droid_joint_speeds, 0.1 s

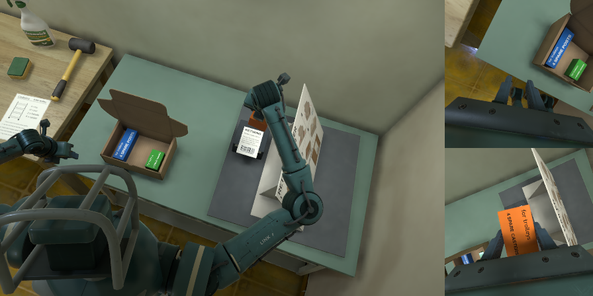R joints 99 45 -69 84 77 -103 48, 567 -287 388, 36 -5 -93, -21 -98 -3, 59. L joints 64 94 -74 132 80 -66 53, 344 345 157, 25 -11 -96, 19 -97 16, 31. Torso joints 432. Base. Camera -9 -255 1262, 43 6 -90, 24 -97 5

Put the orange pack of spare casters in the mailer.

[-0.01, 0.01, 0.00, -0.03, 0.00, 0.02, -0.03, 0.48, 0.01, -0.03, 0.01, 0.00, -0.01, -0.03, 0.03, 0.72, 0.000, -0.007, 0.158, -0.06]
